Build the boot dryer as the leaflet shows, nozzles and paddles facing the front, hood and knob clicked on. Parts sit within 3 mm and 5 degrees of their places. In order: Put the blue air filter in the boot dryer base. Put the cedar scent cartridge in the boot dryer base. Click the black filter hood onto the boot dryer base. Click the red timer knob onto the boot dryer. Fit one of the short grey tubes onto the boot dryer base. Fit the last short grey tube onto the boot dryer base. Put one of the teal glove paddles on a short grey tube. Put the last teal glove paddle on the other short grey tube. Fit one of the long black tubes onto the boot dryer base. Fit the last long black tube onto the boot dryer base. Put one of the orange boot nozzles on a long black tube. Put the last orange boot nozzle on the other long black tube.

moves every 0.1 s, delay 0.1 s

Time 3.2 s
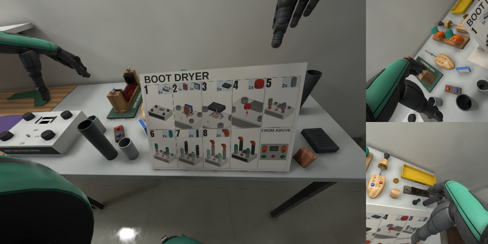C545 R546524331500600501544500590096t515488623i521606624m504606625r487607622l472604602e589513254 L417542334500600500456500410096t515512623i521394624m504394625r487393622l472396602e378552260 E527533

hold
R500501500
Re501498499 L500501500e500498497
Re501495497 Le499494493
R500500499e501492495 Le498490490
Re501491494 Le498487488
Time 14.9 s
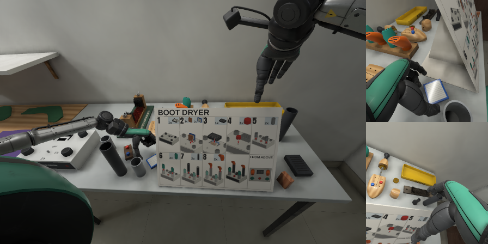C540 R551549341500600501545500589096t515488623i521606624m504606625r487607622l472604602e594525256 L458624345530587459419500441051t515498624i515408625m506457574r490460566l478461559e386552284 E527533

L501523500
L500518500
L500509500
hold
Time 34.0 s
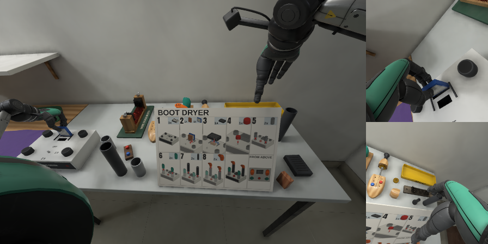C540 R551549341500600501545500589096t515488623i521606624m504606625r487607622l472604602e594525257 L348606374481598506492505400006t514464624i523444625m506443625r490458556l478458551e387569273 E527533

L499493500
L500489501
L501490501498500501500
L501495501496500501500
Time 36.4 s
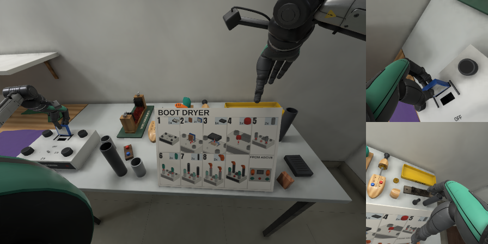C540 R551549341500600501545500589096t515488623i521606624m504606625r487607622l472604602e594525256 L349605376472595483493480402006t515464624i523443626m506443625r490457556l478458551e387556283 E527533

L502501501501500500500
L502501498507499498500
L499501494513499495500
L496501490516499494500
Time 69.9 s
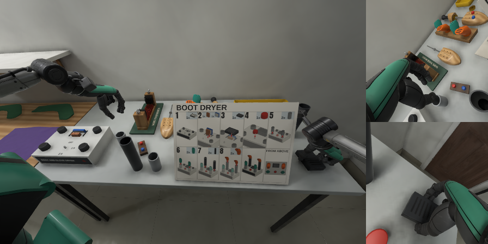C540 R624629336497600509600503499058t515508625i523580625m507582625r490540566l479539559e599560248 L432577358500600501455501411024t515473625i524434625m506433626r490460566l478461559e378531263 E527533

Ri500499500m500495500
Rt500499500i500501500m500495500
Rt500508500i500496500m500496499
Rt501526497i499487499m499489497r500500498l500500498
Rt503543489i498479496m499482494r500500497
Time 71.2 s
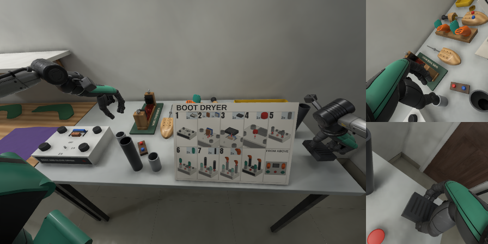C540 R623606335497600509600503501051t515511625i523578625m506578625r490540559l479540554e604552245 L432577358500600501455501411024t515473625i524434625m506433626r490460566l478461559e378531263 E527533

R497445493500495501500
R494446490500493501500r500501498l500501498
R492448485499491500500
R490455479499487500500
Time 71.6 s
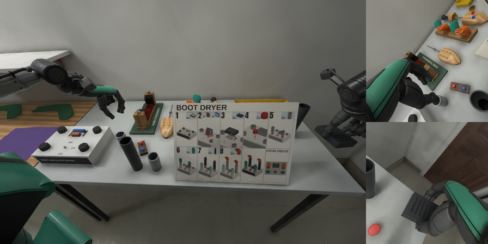C540 R621584331496600509599503510051t515511625i523578625m506578625r490541557l478541551e610543239 L432577358500600501455501411024t515473625i524434625m506433626r490460566l478461559e378531263 E527533

R488464474500483501500r499501499
R486478472500481501500
R486491471499481501500
R486502473499481501500
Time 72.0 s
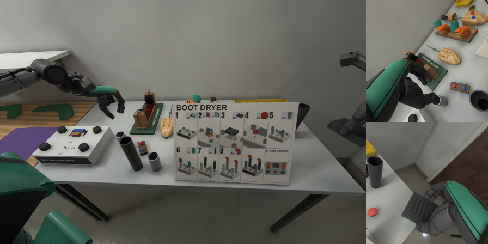C540 R616574320494600507594503535051t515511625i523578625m506578625r490542556l478542551e617540226 L432577358500600501455501411024t515473625i524434625m506433626r490460566l478461559e378531264 E527533

R487507475500483501500
R490508481500488501500
R494506488500492501500
R497503495
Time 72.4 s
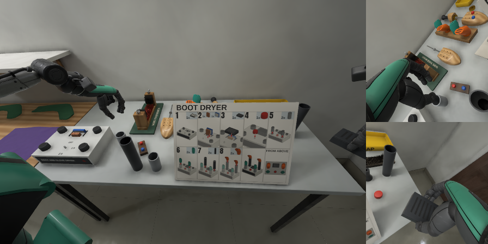C540 R611576312492600506586503552051t515511625i523578625m506578625r490542556l478542551e620541215 L432577358500600501455501411024t515473625i524434625m506433626r490460566l478461559e378531264 E527533

R500501499499499500500
hold
hold
hold
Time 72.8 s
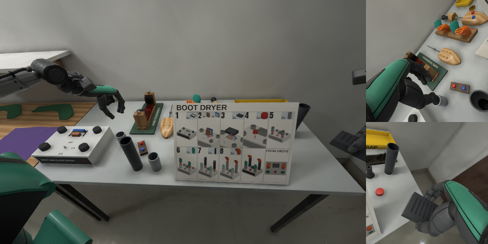C540 R611577311492600505585504552051t515511625i523578625m506578625r490542556l478542551e620541214 L432577358500600501455501411024t515473625i524434625m506433626r490460566l478461559e378531263 E527533

B499502500
B498505500
B496509500
B495513500
B493517500
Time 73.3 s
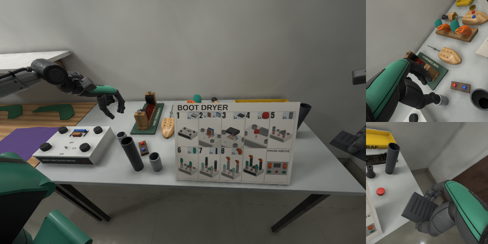C540 R611577311492600505585504552051t515511625i523578625m506578625r490542556l478542551e619541215 L432576358500600501455501411024t515473625i524434625m506433626r490460566l478461559e376531263 E527533

B492520500
B490523500
R499499499t503546485r500501500 B489527500
B488531500
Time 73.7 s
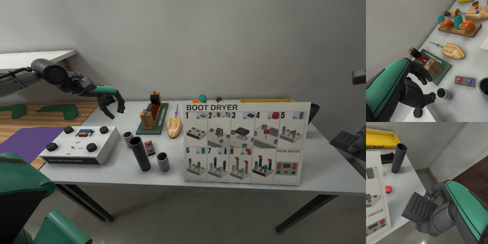C540 R611577311492600505585504552051t515511625i523578625m506578625r490542556l478542551e618541215 L432577358500600501455501411024t515473625i524434625m506433626r490460566l478461559e376531263 E527533

B487534500
B486536500
B484539500
B483541500
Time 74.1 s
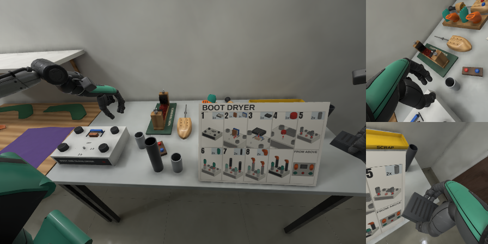C540 R611576311492600505585504552051t515511624i523578625m506578625r490543556l478542551e618541214 L432577358500600501455501411024t515473625i524434625m506433626r490460566l478461559e375531263 E527533

B482544500
B482546500
B481548500
B480549500
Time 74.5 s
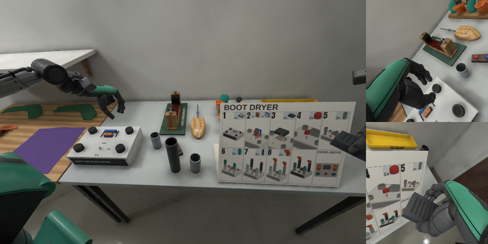C540 R611576311492600505585504552051t515511624i523578625m506578625r490543556l478542551e617541215 L432577358500600501455501411024t515473625i524434625m506433626r490460566l478461559e375531264 E527533

B479551500
B479552500
B479553500
B478553500
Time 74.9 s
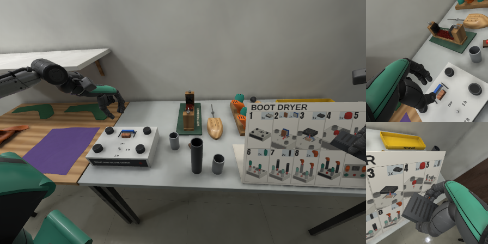C540 R611576311492600505585504552051t515511624i523578625m506578625r490543556l478542551e617541215 L432577358500600501455501411024t515473625i524434625m506433626r490460566l478461559e375531264 E527533

B478554500
B478554500
B479553500
B479552500
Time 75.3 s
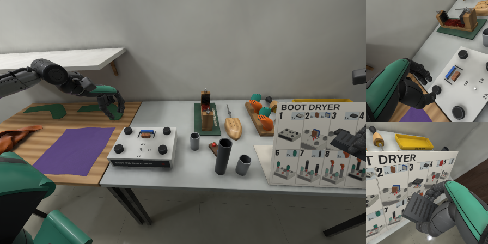C540 R611576311492600505585504552051t515511624i523578625m506578625r490543556l478542551e617541215 L432577358500600501455501411024t515473625i524434625m506433626r490460566l478461559e375531264 E527533

B479552500
B479551500
B480550500
B481548501
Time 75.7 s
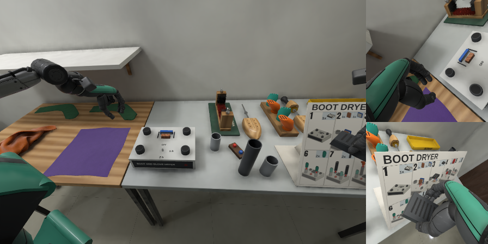C540 R611576311492600505585504552051t515511624i523578625m506578625r490543556l478542551e620541214 L432577358500600501455501411024t515473625i524434625m506433626r490460566l478461559e378531263 E527533

B481546500
B482544500
B483542500
B484539500
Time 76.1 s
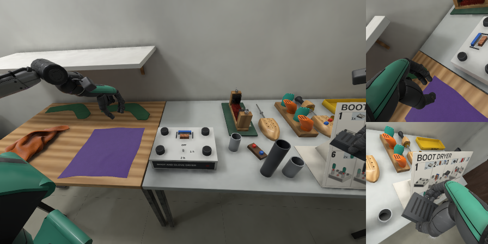C540 R611576311492600505585504552051t515511624i523578625m506578625r490543556l478542551e618541215 L432577358500600501455501411024t515473625i524434625m506433626r490460566l478461559e375531264 E527533

B485536500
B487533500
B488530500
B489527500
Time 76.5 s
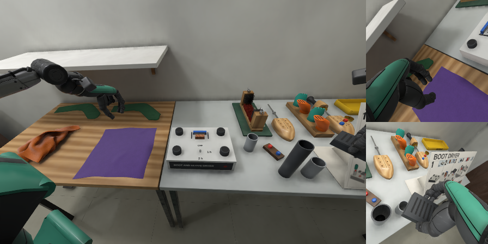C540 R611576311493600505585504552051t515511624i523578625m506578625r490543556l478542551e619541215 L432577358500600501455501411024t515473625i524434625m506433626r490460566l478461559e376531264 E527533

B490524500
B492520500
B493517500
B495513500
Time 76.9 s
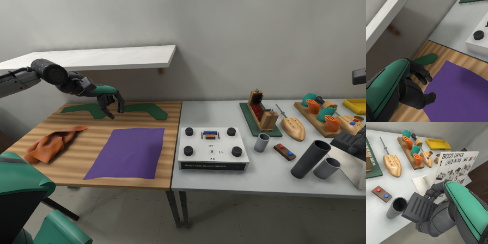C540 R611576311493600505585503552051t515511624i523578625m506578625r490543556l478542551e620541215 L432577358500600501455501411024t515473625i524434625m506433626r490460566l478461559e377531263 E527533

B496509500
B498505500
hold
hold
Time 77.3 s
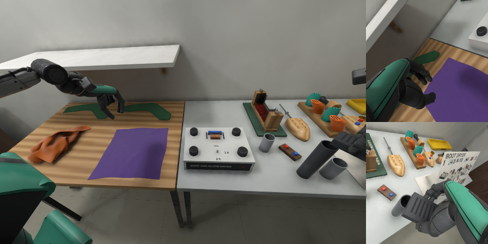C540 R611576311492600505585504552051t515511624i523578625m506578625r490543556l478542551e620541214 L432577358500600501455501411024t515473625i524434625m506433626r490460566l478461559e378531263 E527533

hold
R500500500
hold
hold
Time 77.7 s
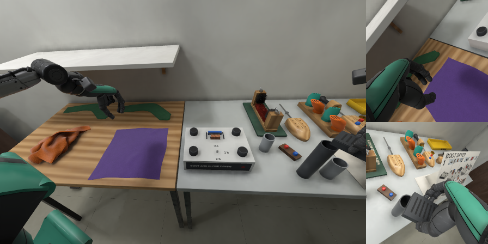C540 R611577311492600505585504552051t515511624i523578625m506578625r490543556l478542551e620541214 L432577358500600501455501411024t515473625i524434625m506433626r490460566l478461559e377531263 E527533

hold
hold
R495498503500498500500
R488498507500496500500
R476500514500493500500t504546486i497474493m500477492
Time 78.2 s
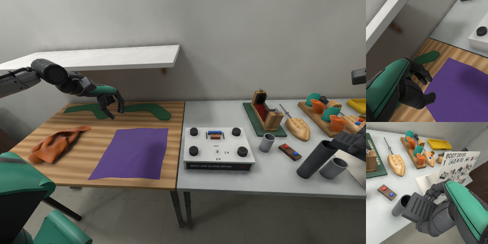C540 R610576312492600505584504554051t515511624i523578625m506578625r490543556l478542551e619541216 L432577358500600501455501411024t515473625i524434625m506433626r490460566l478461559e377531263 E527533

R466504520500489500500
R458507525500486500500
R455509526500486500500
R454510527500486500500
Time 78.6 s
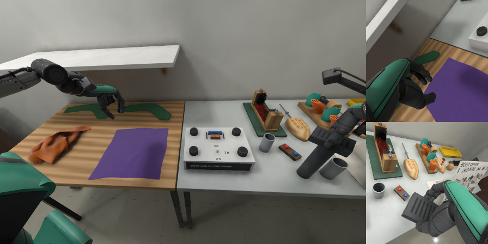C540 R595578321492600504574504567051t515511624i522578625m506578625r490543556l478542551e616542227 L432577358500600501455501411024t515473625i524434625m506433626r490460566l478461559e378531263 E527533

R454511527501485500500
R454511527501485500500
R454511527501485500500
R454511527500485501500
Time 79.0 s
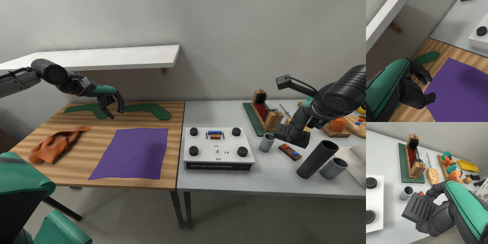C540 R576583332491600502559504581051t515511624i522578625m506578625r490543556l478542551e609545239 L432577358500600501455501411024t515473625i524434625m506433626r490460566l478461559e378531263 E527533

R454512526500485501500
R454513526501485500500
R455514527501486500500
R455514527501486500500
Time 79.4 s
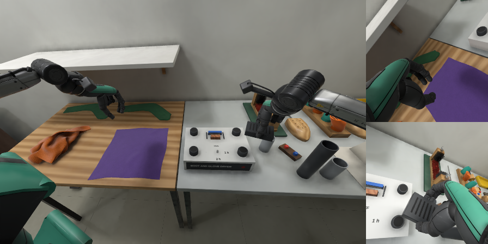C540 R557588343491600500540504592051t515511624i522578625m506578625r490543556l478542551e599547252 L432577358500600501455501411024t515473625i524434625m506433626r490460566l478461559e378531263 E527533

R455516526501486500500
R456518526501485500500
R458519525501486501500
R462522523501488501500
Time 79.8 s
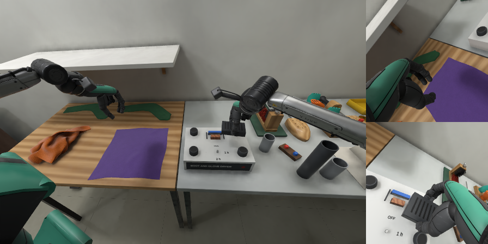C540 R537596355491600498518504598051t515511624i522578625m506578625r490543556l478542551e586549262 L432577358500600501455501411024t515473625i524434625m506433626r490460566l478461559e378531263 E527533

R468524519501490500500
R479522512501493500500
R490516506
R498509502500499500500
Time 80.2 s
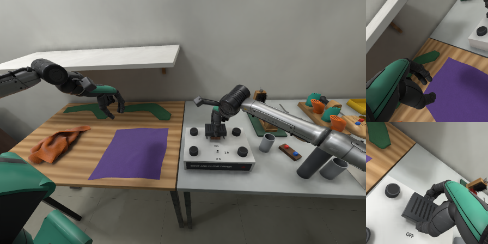C540 R527604361491600497507504600051t515511624i522578625m506578625r490543556l478542551e576553266 L432577358500600501455501411024t515473625i524434625m506433626r490460566l478461559e378531263 E527533

hold
R501500500
hold
hold
R502499500501501501500
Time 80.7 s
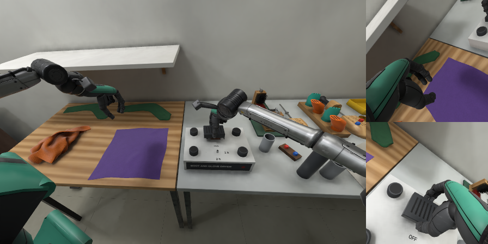C540 R527606361491600497507504600051t515511624i522578625m506578625r490543556l478542551e576553266 L432577358500600501455501411024t515473625i524434625m506433626r490460566l478461559e378531263 E527533

R505500501
R507500502501501501500
R506501502501501501500
R504504501501500501500
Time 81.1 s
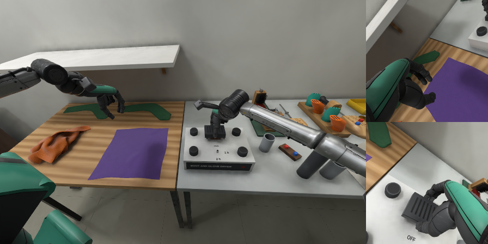C540 R529606362490599498508502600051t515511624i522578625m506578625r490543556l478542551e577553265 L432577358500600501455501411024t515473625i524434625m506433626r490460566l478461559e378531263 E527533

R501507500
R500509499
R500510499
R500511500
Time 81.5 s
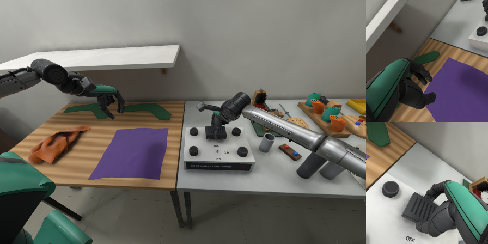C540 R529609362489599499508502600051t515511624i522578625m506578625r490543556l478542551e577555265 L432577358500600501455501411024t515473625i524434625m506433626r490460566l478461559e378531263 E527533

R500512500
R500513500
R500517499
R500517500i499476495
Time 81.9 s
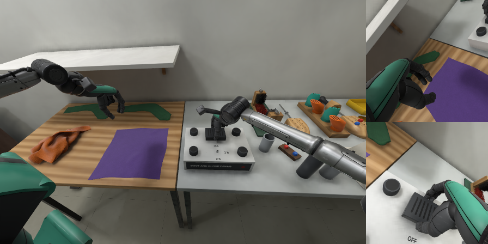C540 R529612363489599500508501600051t514511624i522577625m506577625r490543556l478542551e576556266 L432576358500600501455501411024t515473625i524434625m506433626r490460566l478461559e378531264 E527533

hold
hold
R500509499
R500503499
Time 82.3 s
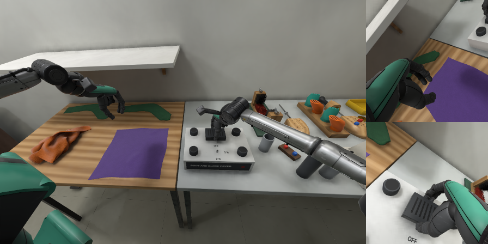C540 R529612363489599500508501600051t515510624i523576625m506577624r490543556l478542551e576556266 L432577358500600501455501411024t515473625i524434625m506433626r490460566l478461559e378531264 E527533

R500500500
R500498500
hold
R500498500
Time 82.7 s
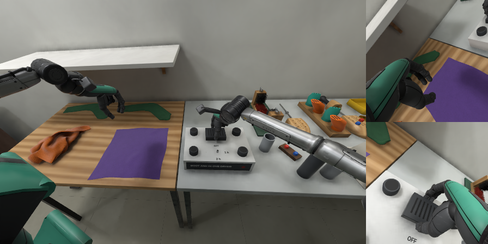C540 R529611362489599499508502600051t515511624i523577626m507577625r490543556l478542551e577555265 L432576358500600501455501411024t515473625i524434625m506433626r490460566l478461559e378531263 E527533

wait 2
R500499500t502525496i499488498m499488497
R500500500t500501500i500500501m500499500
Rt500499500i500501500m500501500
Rt500499500i500502500m500502500
Rt500499500m500502500
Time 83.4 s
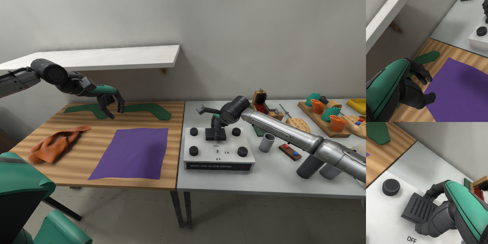C540 R529611362489599499508502600057t515507624i523579626m506580625r490543556l478542551e577555265 L432577358500600501455501411024t515473625i524434625m506433626r490460566l478461559e378531263 E527533

Rt500499500i500503500m500502500
Rt500495500i500507500m500508500r500498503l500500502
R500499499i500509500m500509500r500497504l500499503 L501499500t500503500i500497500m500498500
R500493499t500498500m500506500r500498506l501497504 L504495499t500508500i500492500m500492500
R500484500t500501500l501498505 L510490498500498500500t500512500i500488500m500488500
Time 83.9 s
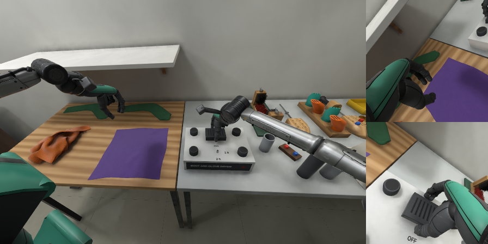C540 R529610362489599499508502600070t515503624i523588626m506588625r490540560l478540554e577555265 L433576358500600501455501411030t515476625i524431625m506431626r490460566l478461559e378531264 E527533

R501470499l500500503 L523485495500496500500i500490500
R503458497500501500500r500500502l500500503 L537484492500494500500
R512452490500504500500t500501500r500500502e517482496 L547485490500493500500
R521455481499506500500r500500502e525484490 L552487489500492500500
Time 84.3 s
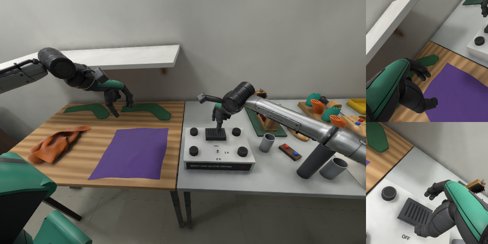C540 R531595360489599500510501599069t515504624i523588626m506588625r490540564l478539558e581549264 L446570355500600501462501408049t515485625i524421625m506421626r490460566l478461559e379531270 E527533

R530464472499508499500r500500502l501500502e533488483 L554488489500492500500
R536474467499510499500r500500502 L554489489500492500500
R540485463499511499500 L554491489500492500500
R542491461499511499500 L554491488500491500500
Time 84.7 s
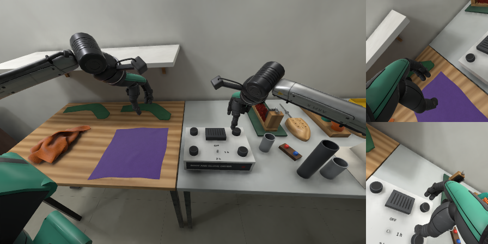C540 R545583347491600501523501597069t515505624i523588626m506588625r490540566l479539560e596544255 L468565350500600501473501404049t515485625i524421625m506421626r490460566l478461559e386534287 E527533

R542495460498512499500 L554492488500491500500
R543496461498512499500 L554492489500492500500e545506550
R543497461498512499500 L555493489500492500500
R543497460498512499500 L555493488500492500500
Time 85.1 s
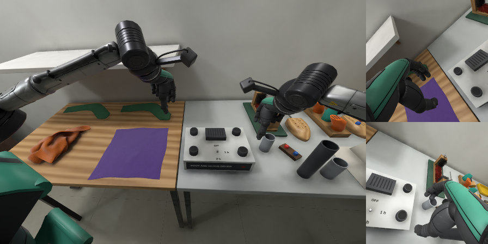C540 R565581329493600501541502591069t515505624i523588626m506588625r490540566l479539560e609543241 L493562345500600501486501401049t515485625i524421625m506421626r490460566l478461559e405537308 E527533

R542498460499512499500 L555494488499492500500
R542498460499512499500 L554494489500492500500e562496529
R543497461498512499500 L554494488500492500500e560485522
R543496461498512499500 L554494488500492500500e557471514
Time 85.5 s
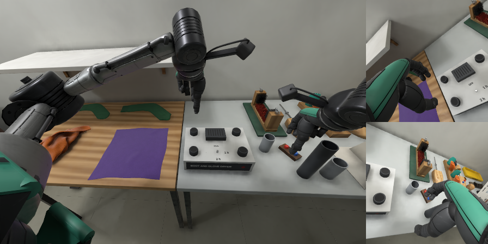C540 R580579315494600502555502584069t515505624i523588626m506588625r490540566l479539560e617542223 L513560341500600500497500400049t515485625i524421625m506421626r490460566l478461559e430535321 E527533

R542497460499512499500 L555494488500491500500e555466508
R542497460499512498500 L554493488500491499500e555463501
R542498460498512498500 L554496488500492499500e557463494
R542496462499511499500 L554494489500492499500
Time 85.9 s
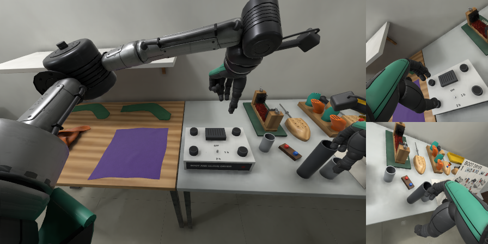C540 R597578299496600501568502573069t515505624i523588626m506588625r490540566l479539560e621540204 L535558336500600500510500400049t515485625i524421625m506421626r490460566l478461559e453521322 E527533

R542495462499511499500 L554493489500492499500
R541498460499512499500 L553497488500492500500
R542496461499512499500 L551495489501492500500
R542496462499512499500 L546495490501493499500
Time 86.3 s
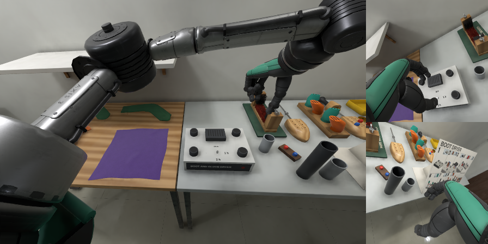C540 R617577281498600501581501559069t515505624i523588626m506588625r490540566l479539560e620538185 L560556331499600500523500403049t515485625i524421625m506421626r490460566l478461559e478518315 E527533

R540496463499511499500e494495478 L534496493500495499500e534477474
R535497466499510498500e489496468 L521498496500497499500
R526497475500507499500 L509497499
R517497484500505499500
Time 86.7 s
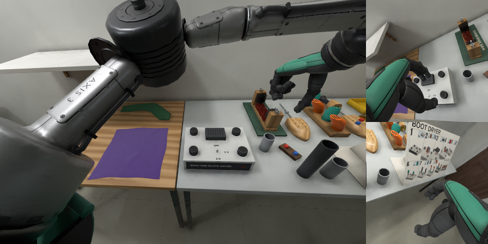C540 R629576269500600501587500549069t515505624i523588626m506588625r490540566l479539560e615535171 L568555329500600500527500404049t515485625i524421625m506421626r490460566l478461559e489512307 E527533

R507499493
R502500498
hold
R500500500
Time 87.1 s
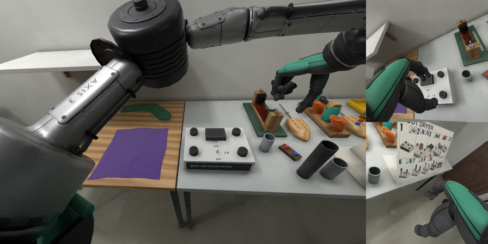C540 R631576267500600500588500547069t515505624i523588626m506588625r490540566l479539560e615535170 L568555329500600500526500404049t515485625i524421625m506421626r490460566l478461559e489512307 E527533

hold
B501497500
B504493500
B507488500
B509483500
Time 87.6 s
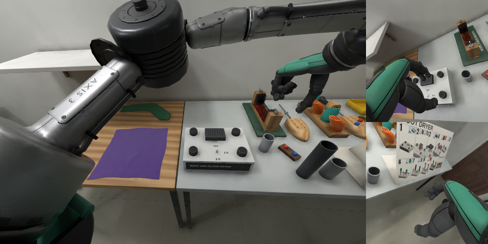C540 R632575267500600500588500547069t515505624i523588626m506588625r490540566l479539560e616535170 L568555329500600500526500404049t515485625i524421625m506421626r490460566l478461559e490512307 E527533

B512477500
B514472500
B517468500
B519464500
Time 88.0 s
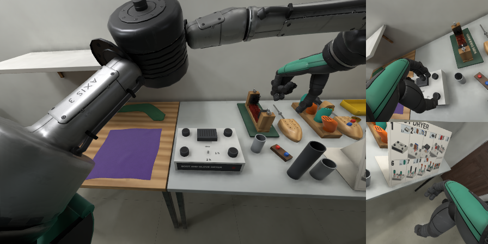C540 R632575267500600500588500547069t515505624i523588626m506588625r490540566l479539560e615535170 L568555329500600500526500404049t515485625i524421625m506421626r490460566l478461559e489512307 E527533

B522460500
B524455500
B526451499
B528447499
